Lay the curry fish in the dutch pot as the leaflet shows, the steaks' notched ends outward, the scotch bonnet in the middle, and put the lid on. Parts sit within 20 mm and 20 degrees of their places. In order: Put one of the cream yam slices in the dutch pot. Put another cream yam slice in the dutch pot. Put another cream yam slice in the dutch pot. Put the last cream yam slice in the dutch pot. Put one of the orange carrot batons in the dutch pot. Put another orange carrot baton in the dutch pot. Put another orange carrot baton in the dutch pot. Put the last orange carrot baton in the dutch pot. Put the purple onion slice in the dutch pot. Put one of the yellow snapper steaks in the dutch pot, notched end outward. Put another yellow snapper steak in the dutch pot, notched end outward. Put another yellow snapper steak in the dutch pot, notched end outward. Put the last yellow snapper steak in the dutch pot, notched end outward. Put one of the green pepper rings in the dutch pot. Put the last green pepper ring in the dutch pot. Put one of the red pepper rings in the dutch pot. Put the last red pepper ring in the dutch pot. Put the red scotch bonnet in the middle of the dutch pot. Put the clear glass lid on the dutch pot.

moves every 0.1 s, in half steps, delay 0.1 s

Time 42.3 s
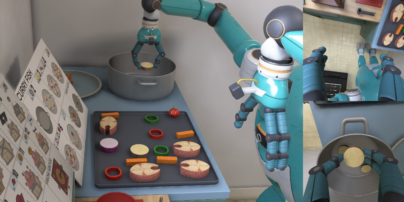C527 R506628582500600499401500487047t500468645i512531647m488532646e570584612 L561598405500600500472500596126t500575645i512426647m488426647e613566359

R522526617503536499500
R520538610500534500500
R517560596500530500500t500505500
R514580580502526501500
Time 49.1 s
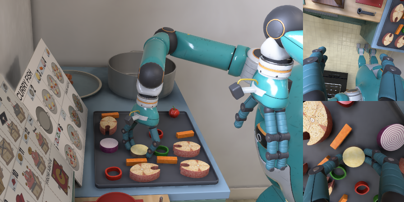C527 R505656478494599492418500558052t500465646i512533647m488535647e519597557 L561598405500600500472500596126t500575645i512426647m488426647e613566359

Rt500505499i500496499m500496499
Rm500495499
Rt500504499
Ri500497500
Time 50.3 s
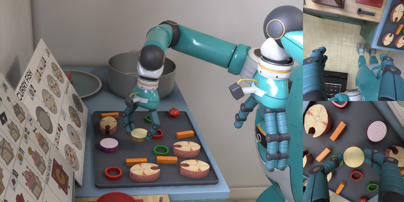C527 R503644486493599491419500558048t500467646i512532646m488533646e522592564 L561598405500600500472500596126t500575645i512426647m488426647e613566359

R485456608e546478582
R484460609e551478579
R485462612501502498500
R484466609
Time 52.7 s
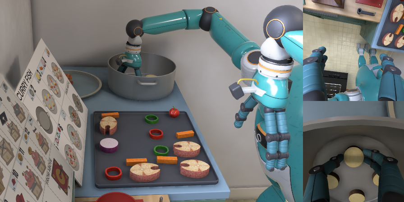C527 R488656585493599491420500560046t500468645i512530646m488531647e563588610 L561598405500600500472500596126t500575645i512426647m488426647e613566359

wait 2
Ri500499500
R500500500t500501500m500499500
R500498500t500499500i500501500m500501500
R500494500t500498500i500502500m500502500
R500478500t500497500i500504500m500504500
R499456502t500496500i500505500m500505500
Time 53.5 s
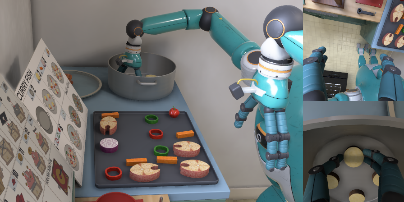C527 R488656585493599491420500560048t500467645i512531646m488532647e563588610 L561598405500600500472500596126t500575645i512426647m488426647e613566359

R504422506t500491500i500510500m500509500
R510398514
R518388526
R524396533
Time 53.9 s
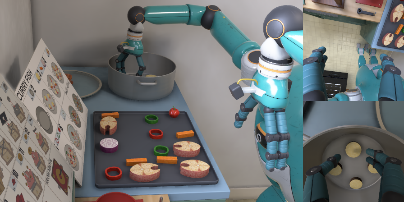C527 R489640587493599491420500560064t500459645i512539646m488540647e565586611 L561598405500600500472500596126t500575645i512426647m488426647e613566359

R522428527
R514464518
R505490508
R500500504
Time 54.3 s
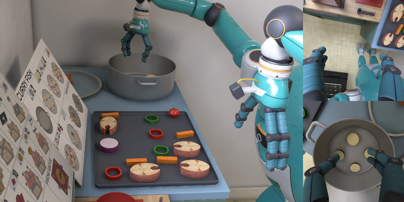C527 R493624592493599491420500560067t500457645i512541646m488542647e568584612 L561598405500600500472500596126t500575645i512426647m488426647e613566359

hold
hold
hold
R498492493t500509500i500491501m500492500
R496484481499502497500t500512500i500488501m500488500
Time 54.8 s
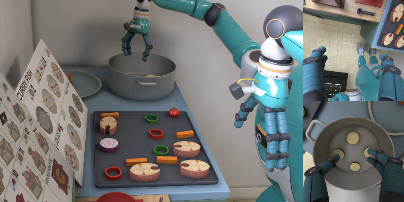C527 R493624593493599492420500560067t500457645i512541646m488542647e568584612 L561598405500600500472500596126t500575645i512426647m488426647e613566359

R488484448501510498500t500512500i500488500m500488500
R477494414503518499500t500512500i500488500m500488500
R472506393505526498500t500511500i500489500m500488500
R472518387505532498500t500503499i500497499m500497499
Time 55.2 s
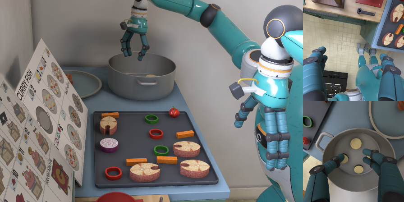C527 R491622582494600492425500566041t500471646i512528647m488529647e562585609 L561598405500600500472500596126t500575645i512426647m488426647e613566359

R472526387506534496500t500502500i500497500m500497500e429510456
R472528389504536495500t500502500i500498500m500498500e427512449
R472532387503538497500t500505499i500496499m500495499
R474540394504536495500t500501500i500499500m500499500
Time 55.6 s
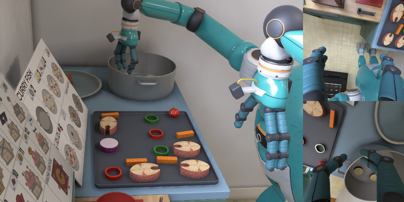C527 R485626558496600497443500582030t500476645i512523647m488523647e546588600 L561598405500600500472500596126t500575645i512426647m488426647e613566359

R473546396503532497500t500503499i500497499m500497499
R477552403501526498500t500500501i500499501m500499501
R483556427501516498500t500502500i500499500m500498500
R489552455501508498500t500503500i500498500m500498500
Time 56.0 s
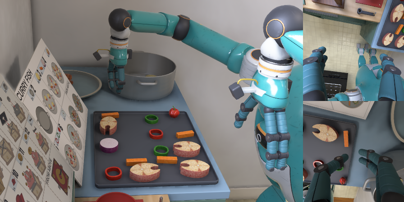C527 R480636535500600500465500593024t500479645i512520646m488520646e532594586 L561598405500600500472500596126t500575645i512426647m488426647e613566359

R494538481t500499500i500501500m500501500
R500524494i500501500m500501500
R501510498
hold
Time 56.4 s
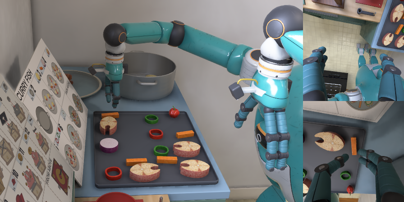C527 R479645529501600500468500595024t500479645i512520646m488520646e529597582 L561598405500600500472500596126t500575645i512426647m488426647e613566359

hold
hold
R498508499499500502500
R495516496e500498500
R495524496
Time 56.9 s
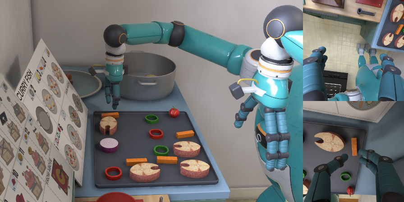C527 R478646529500600500468500595025t500478645i512520646m488520646e529598582 L561598405500600500472500596126t500575645i512426647m488426647e613566359

R495528496
R498528499
R499524502
R499516502
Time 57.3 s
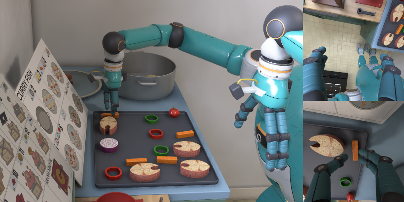C527 R478651528500600500468500595025t500478645i512520646m488520646e529599582 L561598405500600500472500596126t500575645i512426647m488426647e613566359

R501512498
R503506493
R505504487
R504502484
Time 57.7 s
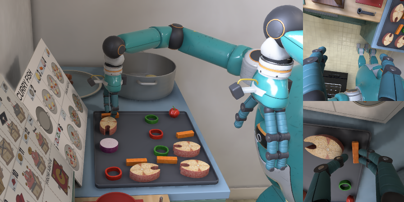C527 R478654528500600500468500595025t500479645i512520646m488520646e529600582 L561598405500600500472500596126t500575645i512426647m488426647e613566359

R503502486
R502506494
R499510502
R498510506
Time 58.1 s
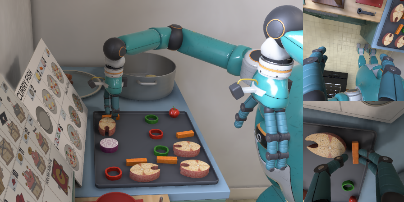C527 R479655525500600500468500595025t500479645i512520646m488520646e528601581 L561598405500600500472500596126t500575645i512426647m488426647e613566359

R499508504t500501500
R499506502
hold
hold
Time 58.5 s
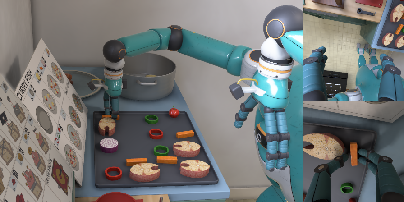C527 R478657526500600500468500595024t500479645i512520646m488520646e528601581 L561598405500600500472500596126t500575645i512426647m488426647e613566359

hold
Rt500507500i500492500m500492500
Rt500501500i500499500m500499500
Rt500504499i500497499m500497499
Rt500504499i500497499m500497499
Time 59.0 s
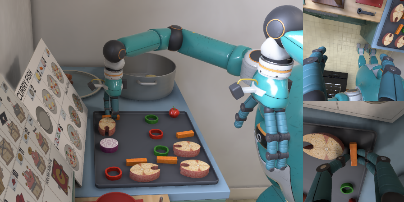C527 R478657526500600500468500595017t500483645i512517646m488517646e528602581 L561598405500600500472500596126t500575645i512426647m488426647e613566359

Rt500504500i500496500m500496500
Rt500500501
Ri500501500m500501500
Rt500503499i500499499m500499499
hold
Rt500505498i500497499m500497499
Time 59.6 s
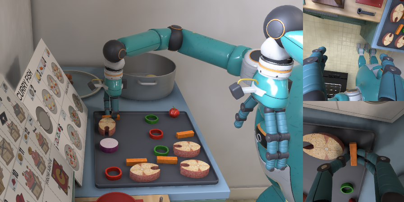C527 R478657526500600500468500595014t500485645i512516646m488516646e528601581 L561598405500600500472500596126t500575645i512426647m488426647e613566359

Rt500504499
hold
hold
R500478500
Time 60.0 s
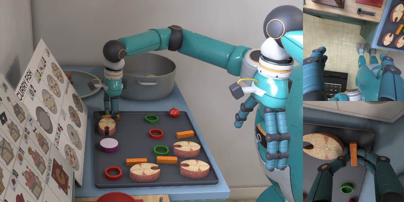C527 R478657526500600500468500595013t500486645i512516646m488515646e528602581 L561598405500600500472500596126t500575645i512426647m488426647e613566359

R500452504502498501500
R503420516502490501500
R507404533500480500500
R511410560498472499500
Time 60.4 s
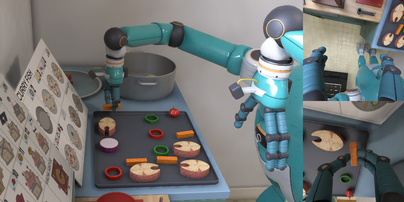C527 R479644528499600500463499593013t500486645i512516646m488515646e529598581 L561598405500600500472500596126t500575645i512426647m488426647e613566359

R516428583501466498500
R520448600501462498500e547472552
R522466605499458497500e555478557
R522480611499454497500e560484557
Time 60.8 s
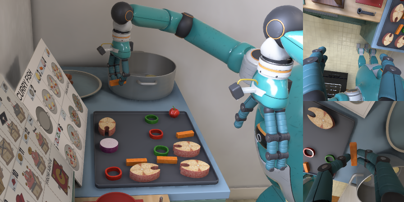C527 R482630547499600500440499580013t500486645i512516646m488515646e537591591 L561598405500600500472500596126t500575645i512426647m488426647e613566359

R523490615501452498500
R523496615501450498500
R521498613501450498500
R523500614501450498500
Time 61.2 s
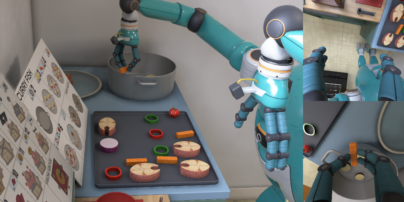C527 R487628572499600500415500553013t500486645i512516646m488515646e550588603 L561598405500600500472500596126t500575645i512426647m488426647e613566359

R523502614501450498500
R523506615499452497500
R523514614499454497500
R523526609500456500500
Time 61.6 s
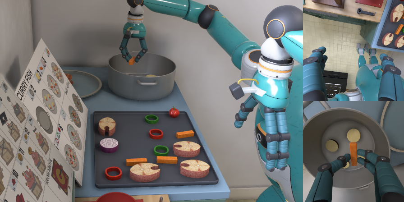C527 R491629597500600500402500519013t500486645i512516646m488515646e562586609 L561598405500600500472500596126t500575645i512426647m488426647e613566359

R520540604500460500500
R517560590500466500500
R515578572500470500500
R510580547500480500500
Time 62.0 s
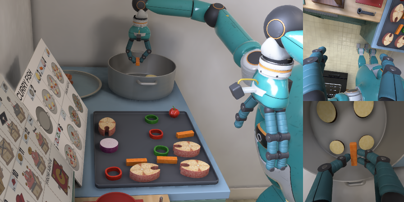C527 R495640618500600500400500492013t500486645i512516646m488515646e569584612 L561598405500600500472500596126t500575645i512426647m488426647e613566359

R505570521502492501500
R500554506
R500538500500498500500
R500526500
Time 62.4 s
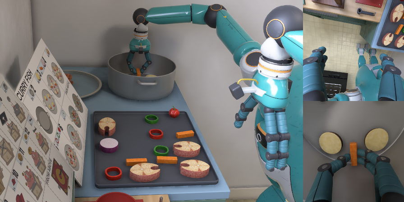C527 R496653623499600500401499485013t500486645i512516646m488515646e569585612 L561598405500600500472500596126t500575645i512426647m488426647e613566359

R500516500
hold
hold
hold
